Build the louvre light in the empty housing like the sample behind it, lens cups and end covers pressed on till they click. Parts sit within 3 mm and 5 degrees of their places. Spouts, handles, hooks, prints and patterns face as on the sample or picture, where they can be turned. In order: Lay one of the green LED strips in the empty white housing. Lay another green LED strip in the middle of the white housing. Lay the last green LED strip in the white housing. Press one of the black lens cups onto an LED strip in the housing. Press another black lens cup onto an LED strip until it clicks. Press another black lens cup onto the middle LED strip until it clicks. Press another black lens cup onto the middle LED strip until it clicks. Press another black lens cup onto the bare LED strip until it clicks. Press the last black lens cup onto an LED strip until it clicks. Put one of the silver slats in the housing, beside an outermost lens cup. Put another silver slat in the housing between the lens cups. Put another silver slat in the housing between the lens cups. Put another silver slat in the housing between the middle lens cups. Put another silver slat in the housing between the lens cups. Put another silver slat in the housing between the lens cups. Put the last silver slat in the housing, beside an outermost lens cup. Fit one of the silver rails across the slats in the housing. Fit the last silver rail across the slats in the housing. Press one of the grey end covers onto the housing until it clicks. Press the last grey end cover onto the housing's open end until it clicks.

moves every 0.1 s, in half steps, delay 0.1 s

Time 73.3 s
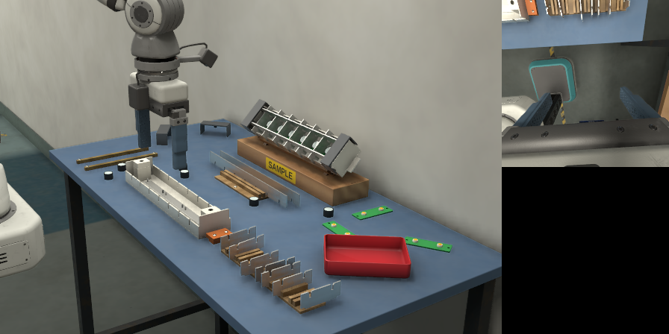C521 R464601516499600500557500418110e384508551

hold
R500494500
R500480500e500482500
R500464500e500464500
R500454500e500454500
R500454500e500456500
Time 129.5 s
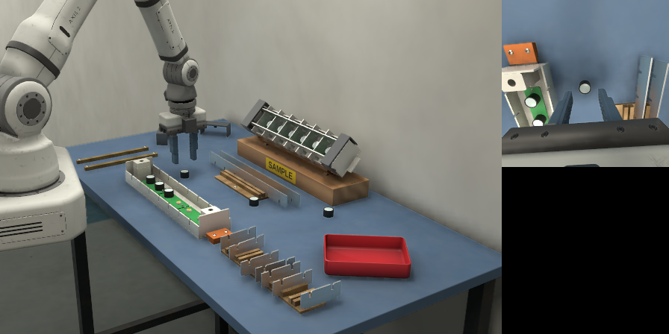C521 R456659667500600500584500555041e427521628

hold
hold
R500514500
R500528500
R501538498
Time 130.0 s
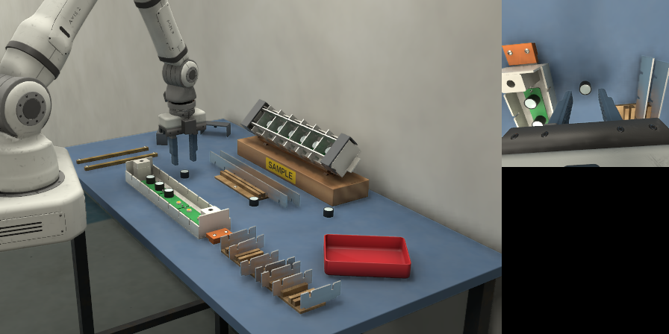C521 R456661667500600500584500555041e427521629

R501538498
R500532500
R500522500
R500510500
hold
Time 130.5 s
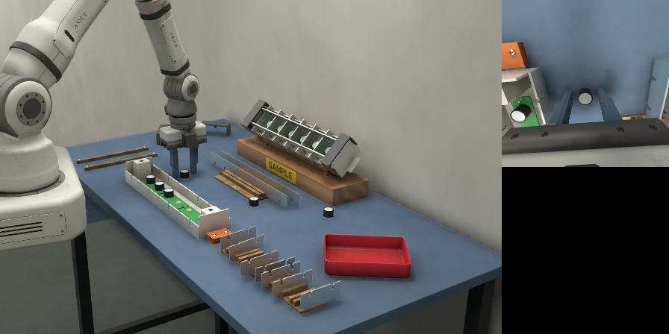C521 R456669667500600500584500555041e430527633

hold
R500500500500500500460
hold
hold
hold
hold
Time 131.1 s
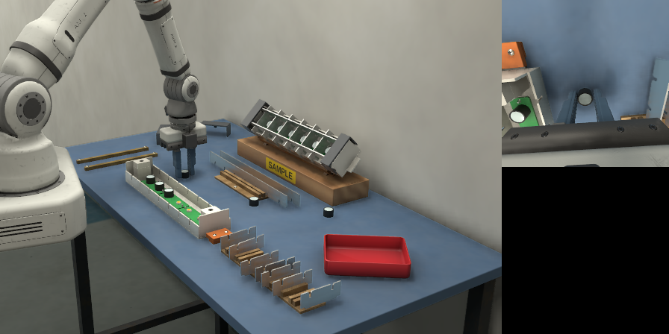C521 R456669667500600500584500555023e431527633

hold
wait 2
R498482499
R499460496
R500438479
R502428459
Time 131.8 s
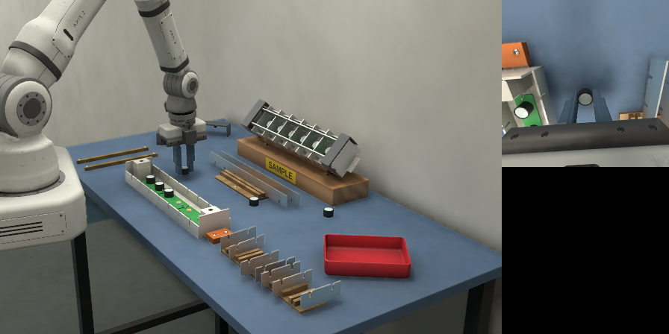C521 R456665667500600500584500555022e429524631

R502438432
R503460407
R503480394
R504494390
R504502390
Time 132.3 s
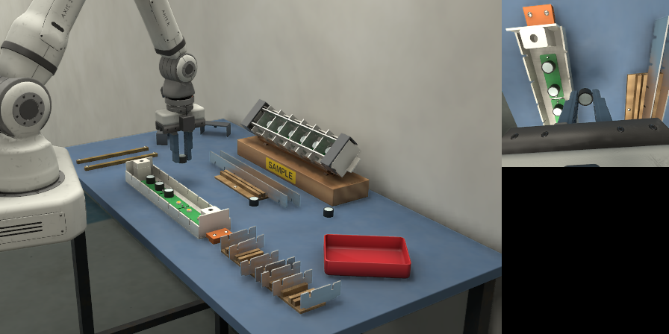C521 R456652648500600501584500555022e426512615

R503508392
R503522401
R502538417
R502544451
R502542480
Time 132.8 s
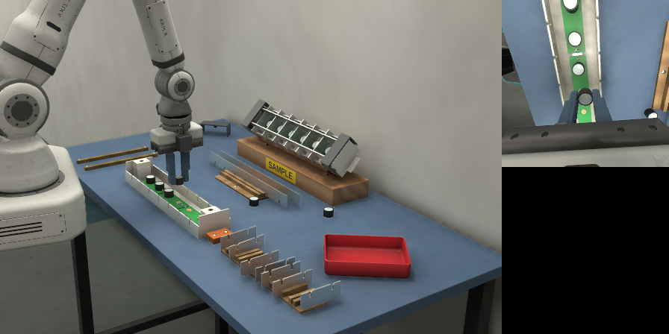C521 R457656621500600501584500555022e432510604

R499524496
R500508500
hold
hold
R499508502
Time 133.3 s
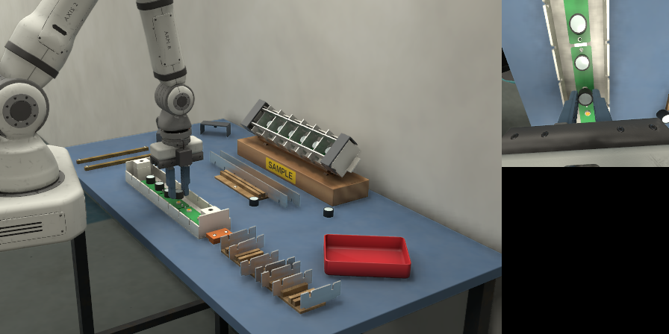C521 R457662619500600500584500555022e437513605

R498516501
R500518500
R500514500
R500512500
R500512500
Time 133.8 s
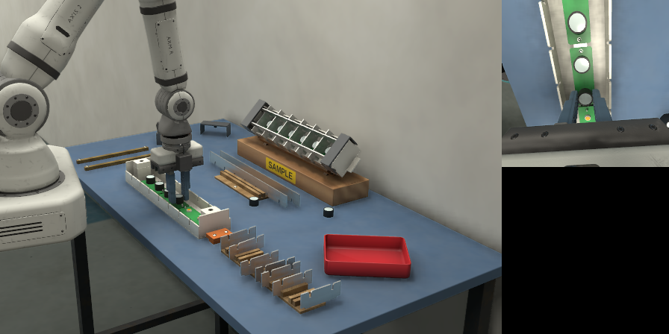C521 R457665619500600500584500555022e439516607

R500514500
R500518500
hold
hold
hold
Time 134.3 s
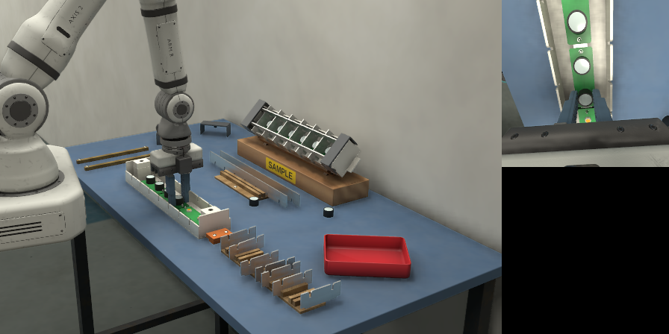C521 R457667619500600500584500555023e440517608

R500506500
R500500500
R500498500
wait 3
R500500500500500500510
hold
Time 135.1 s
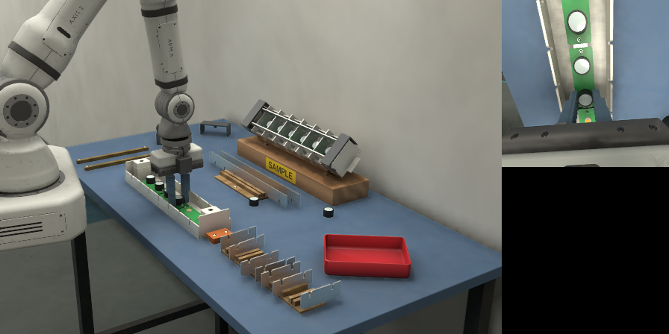C521 R457667619500600500584500555022e440517608

hold
hold
R500498500
R500482500
R502464501
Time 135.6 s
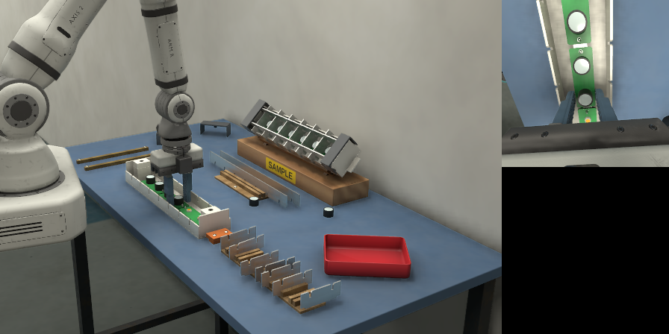C521 R457666619500600500584500555032e440517608

R518448501500508500500
R539442503500516500500
R562454508500526500500
R576472510500534500509
R584488511500536500500
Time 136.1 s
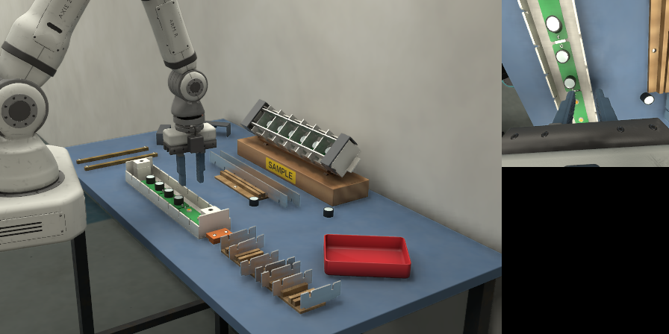C521 R467654620500600500591500542032e433510601

R587496510500536500500
R587500510500538500500
R586504511500538500500
R584510511500536500500
R579516509500532500500
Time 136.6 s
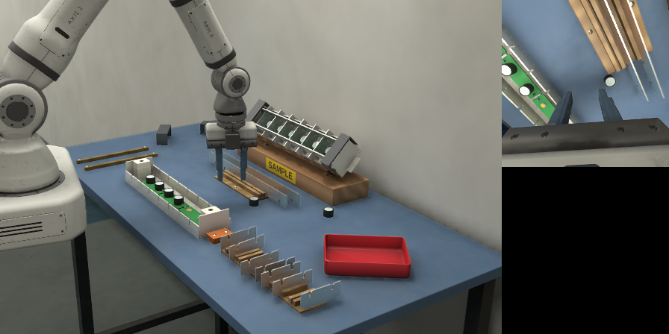C521 R490654623500600500600500509041e443516601

R557524507500522500500
R534528504501510498500
R514518502
hold
R500500500500500500500
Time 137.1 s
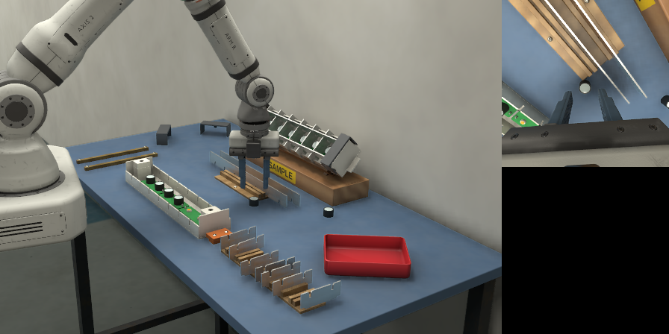C521 R501659625500600500600500495041e452524602

hold
hold
R498512499
R498528499
R499538502
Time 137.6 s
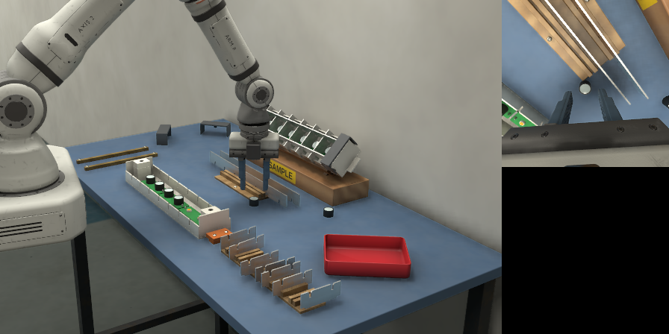C521 R501661625500600500600500495041e452525602

R499540502
R500532500
R500522500
hold
hold
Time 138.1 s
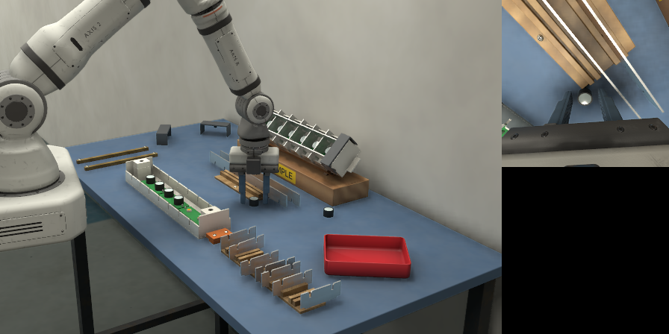C521 R501669625500600500600500495041e457530605

R500500500500500500460
hold
hold
hold
hold
hold
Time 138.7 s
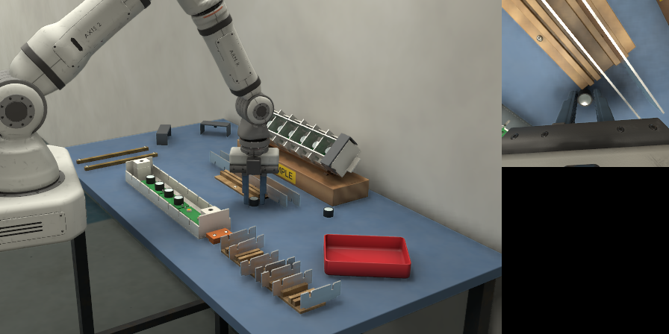C521 R501669625500600500600500495023e457531605

hold
hold
R498480499
R496460499
R485440493500490500500
R471432487500478500500
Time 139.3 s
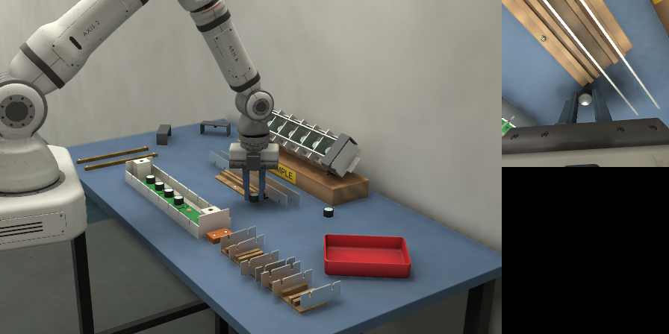C521 R500665625500600500600500495022e455528604

R450440479500470500500
R431456471500466500500
R422478466500462500500
R419492463498462499500
R417502463498462501500
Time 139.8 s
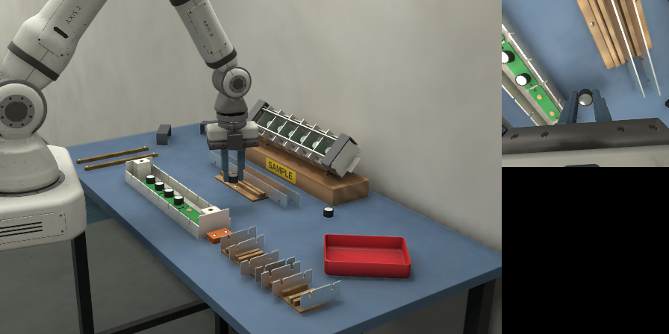C521 R486652619500600500597499522022e442514598

R417508464499462502500
R424522467500466500500
R436536470500470500500
R460544482499482502500
R483540493500494500500
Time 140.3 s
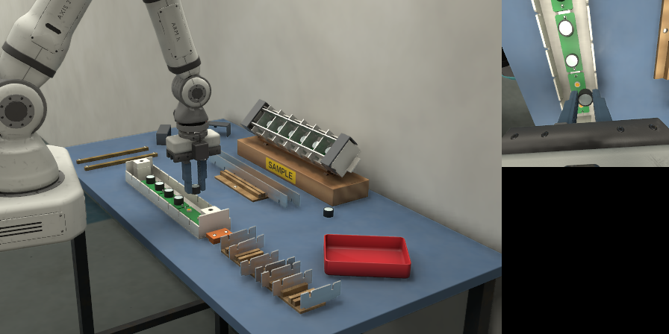C521 R466656610500600500585500553022e437510596

R496524499
hold
R500500500
hold
R500502500
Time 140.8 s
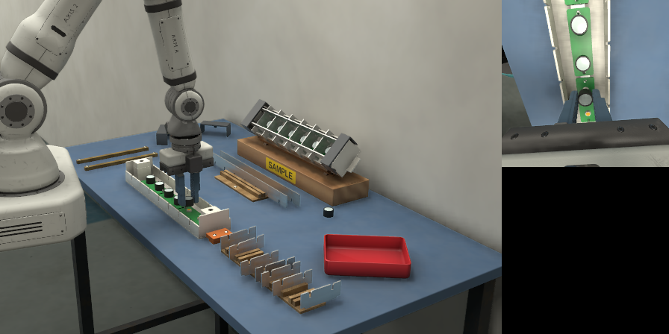C521 R464662609500600500584500555022e441513598

R499508502
R499516502
R502518501
R502514501
R500512500
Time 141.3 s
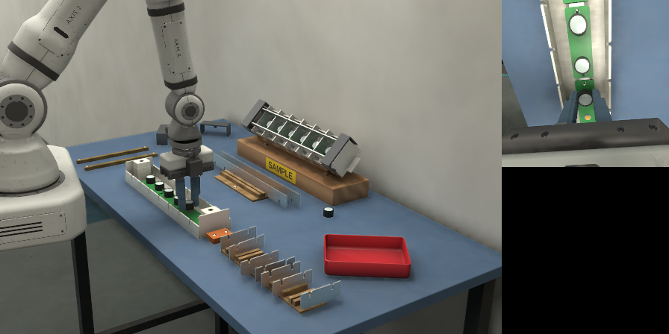C521 R464665609500600500584500555022e443516599

R500512500
R500514500
R500516500
R500518500
hold
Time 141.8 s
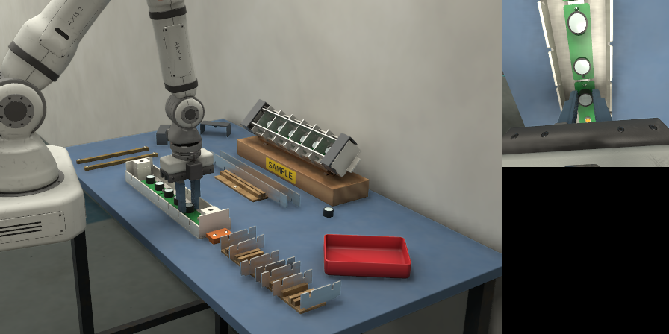C521 R464666609500600500584500555022e445517600

hold
hold
R500506500
R500498500
hold
hold
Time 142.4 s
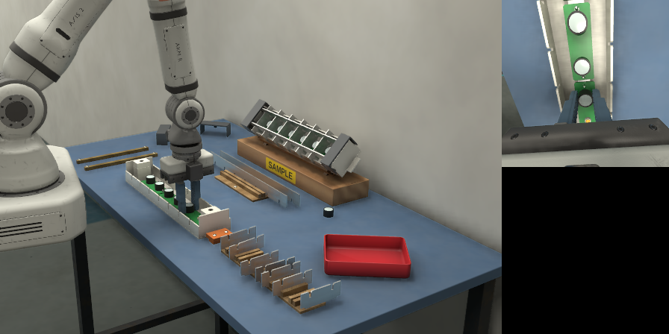C521 R464667609500600500584500555022e444517600

hold
hold
R500500500500500500510
hold
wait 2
R500496500
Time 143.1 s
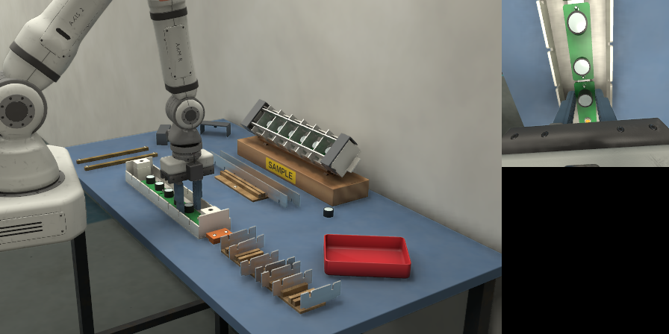C521 R464667609500600500584500555032e445517600

R500482500
R504464499
R525444499
R550438500
R579454501
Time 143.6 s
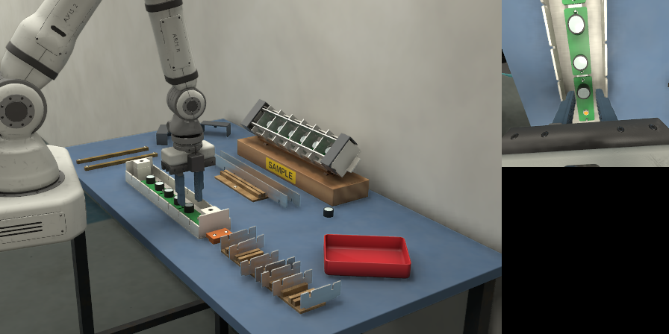C521 R466660609500600500584500555032e439512597

R600476501500500500509
R612492502
R612498502
R612500502
R613500501
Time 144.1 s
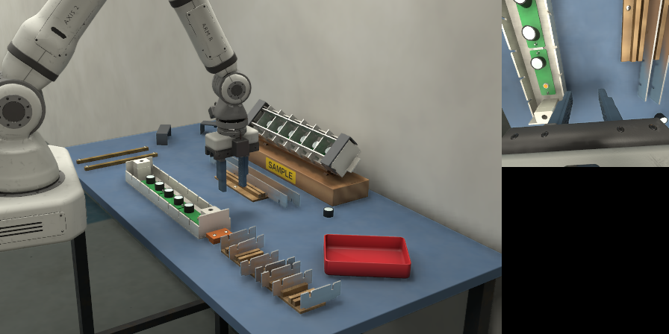C521 R492653609500600500584500555041e445515593

R611500500
R610500502
R610500502
R610502502
R606508503
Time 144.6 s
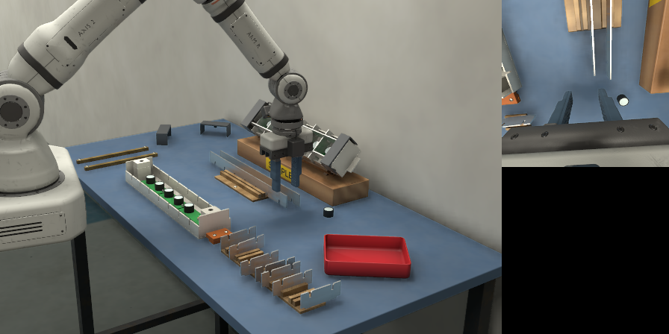C521 R521653610500600500584500555041e459528592

R596516502
R569524500
R540528499
R516518501
hold
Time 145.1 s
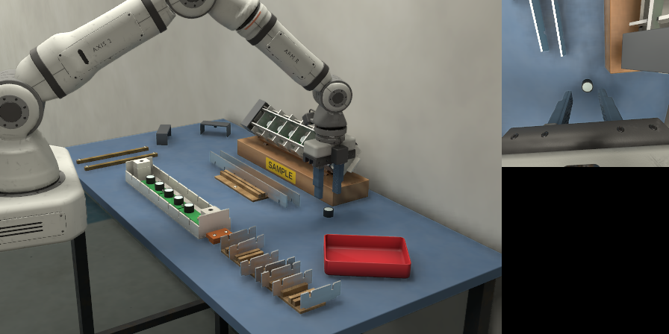C521 R542658610500600500584500555041e470543593

hold
R498498499500500500500
hold
R500502500
R499514502
R498528501
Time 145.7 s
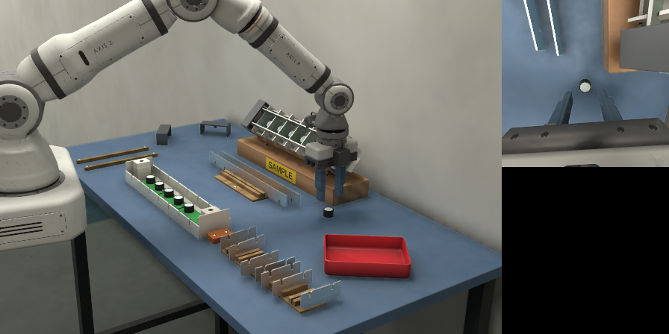C521 R543659610500600500584500555041e471544593

R498538501
R499540502
R499532502
R500520500
R500510500
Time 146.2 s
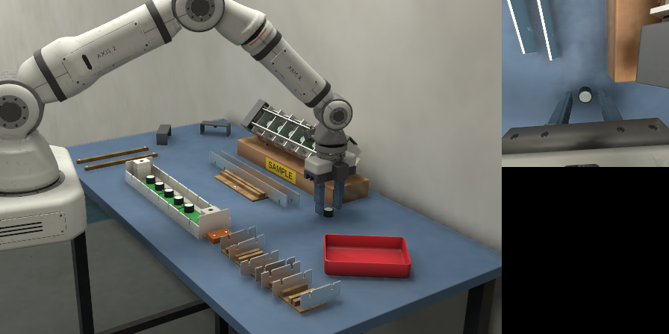C521 R543668611500600500584500555041e473549594

hold
R500500500
R498498499500500500460
hold
hold
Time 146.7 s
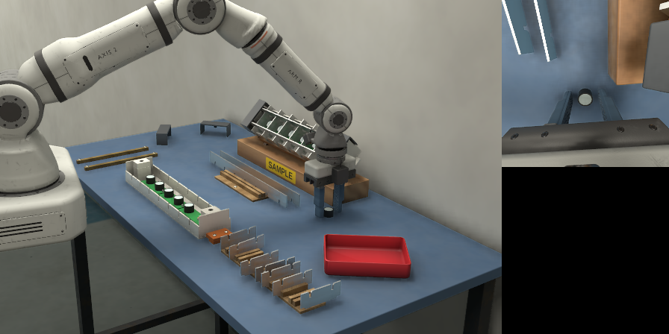C521 R543669611500600500584500555041e474550594

hold
hold
hold
hold
hold
R500480500
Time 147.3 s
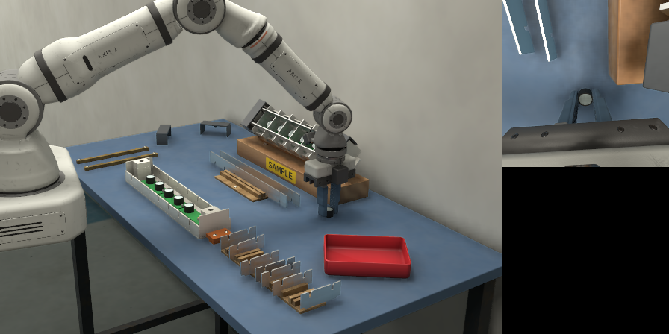C521 R543669611500600500584500555022e474550594

R498460499
R482436497
R462424493
R433436488
R407460484
